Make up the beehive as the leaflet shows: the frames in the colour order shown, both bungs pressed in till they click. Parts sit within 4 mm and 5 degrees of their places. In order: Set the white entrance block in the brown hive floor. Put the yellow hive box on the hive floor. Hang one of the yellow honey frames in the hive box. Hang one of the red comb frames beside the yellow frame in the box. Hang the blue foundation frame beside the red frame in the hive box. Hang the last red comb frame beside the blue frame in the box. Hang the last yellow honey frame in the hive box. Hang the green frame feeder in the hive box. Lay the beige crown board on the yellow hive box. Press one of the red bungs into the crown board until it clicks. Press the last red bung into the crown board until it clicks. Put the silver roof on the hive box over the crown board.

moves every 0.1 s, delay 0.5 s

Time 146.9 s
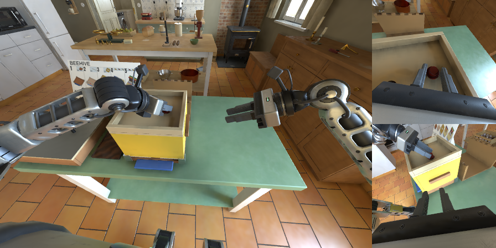C546 R533568325421555528533499595028e609570254 L481573346541565564584500446034e393557287 E509546

L448493512500499500505
L448500513500498500500
L449506513500498500503
L450513513
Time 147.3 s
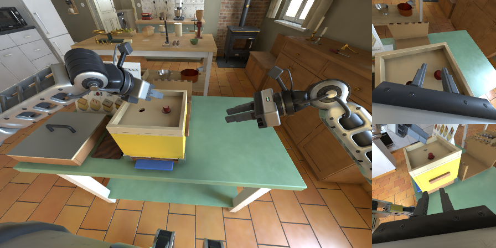C546 R533568325421555528533499595028e609570254 L471560348541565564585500447037e387548284 E509546

L451519513500499500503
L455526511500498500500
L459532510500498501500
L465539508500498501500
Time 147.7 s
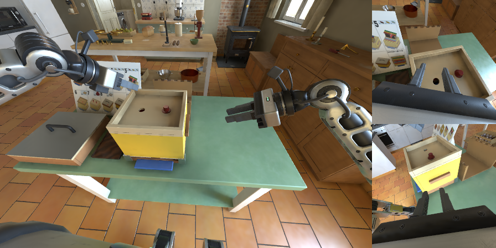C546 R533568325421554528533499595028e609570254 L448557353539565565586500448042e376539269 E509546

L473545505
L483549502500499500500
L492551499500498500500
L502552496
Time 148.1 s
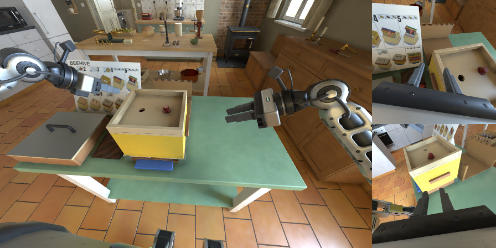C546 R533568325421555528533499595028e609570254 L427565358538565565587499450048e372531259 E509546

L510550493
L515544492
L517536492
L512527494
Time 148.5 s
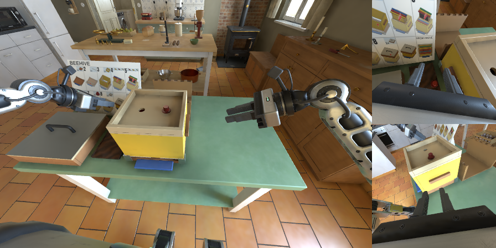C546 R533568325421555528533499595028e609570254 L415583361537566566588500452048e372532258 E509546

L506519496
L502510499
hold
hold
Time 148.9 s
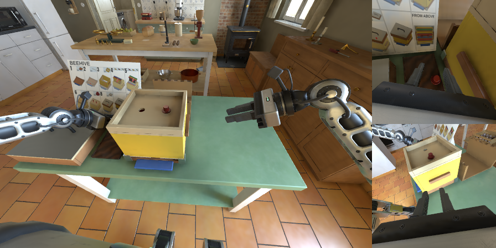C546 R533568325421555528533499595028e609570254 L419605358536566566588500453048e374539261 E509546

hold
L501506499
L501512498
L501515498e502504503
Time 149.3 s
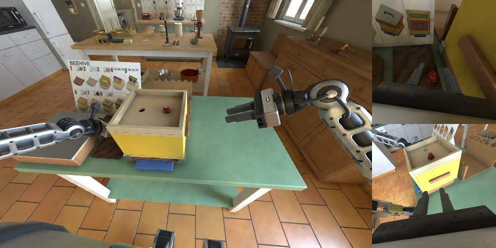C546 R533568325421555528533499595028e609570254 L422614357536566567588500453048e375544262 E509546

L500514499
L500509500
hold
hold
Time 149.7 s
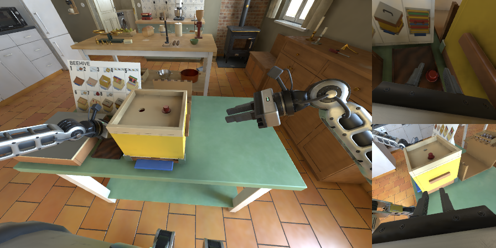C546 R533568325421555528533499595028e609570254 L422616356536566566588500453048e375545262 E509546

L499500500500500501460
L499500500500500501460
L500500500500500500460
hold
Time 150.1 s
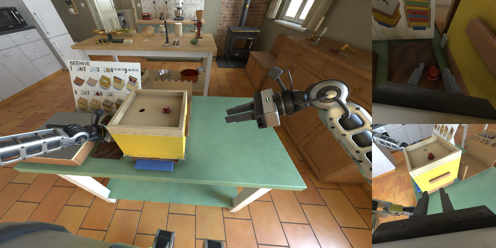C546 R533568325421555528533499595028e609571254 L423621356536566566588500453048e376547264 E509546

L500498500
L500488500
L499476501
L497463503
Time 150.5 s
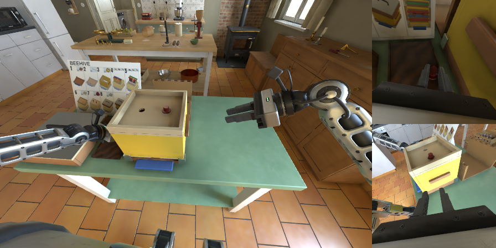C546 R533568325421555528533499595028e609571254 L422621356535566567588500453021e376548264 E509546

L495454505500499500500
L496450505
L498449505
L500449504
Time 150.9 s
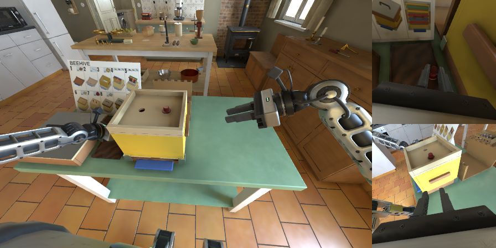C546 R533568325421555528533499595028e609571254 L422617356535566567588500453021e375546263 E509546

L503448503
L507449502500499500500
L512450500
L520454497
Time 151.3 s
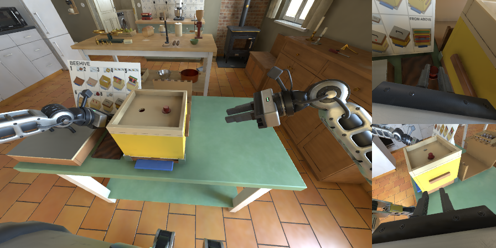C546 R533568325421555528533499595028e609571254 L420597358534566567589500454021e373537260 E509546

L527459495
L533470492500499499500
L539483489
L543499486
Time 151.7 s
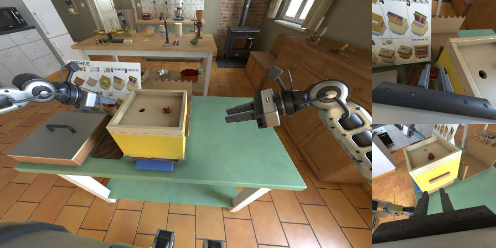C546 R533568325421555528533499595028e609571254 L422575359534566567589500455021e372531258 E509546

L543511484
L537519485500499500500
L529523488
L518521493e505510508
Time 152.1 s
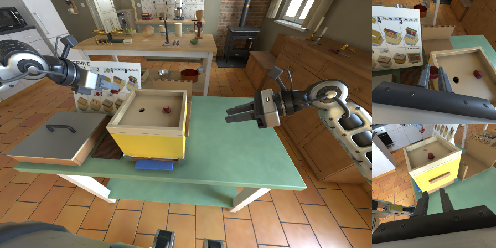C546 R533568325421555528533499595028e609571254 L435559356534566567590500456021e373533261 E509546

L509516496
L503509498
hold
hold
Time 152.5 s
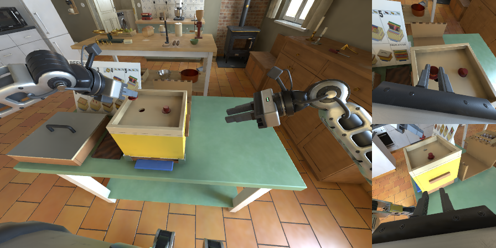C546 R533568325421555528533499595028e609571254 L452564349533566568590500457021e376541269 E509546

hold
L500504500
L500508500500501500500
L500510500
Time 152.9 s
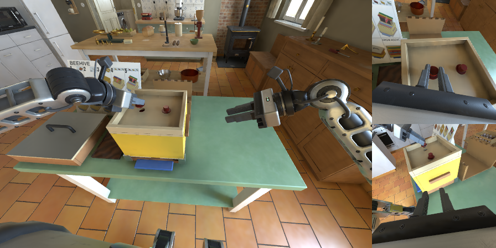C546 R533568325421555528533499595028e609570254 L456570348533566568590500456021e378544271 E509546

L500510500
L500510500
L500511500
L500515500
L500518500
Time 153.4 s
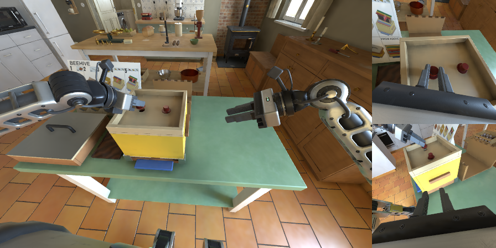C546 R533568325421555528533499595028e609570254 L456572348534566567590500456021e378544271 E509546

L500517500
hold
L500510499
L500506499
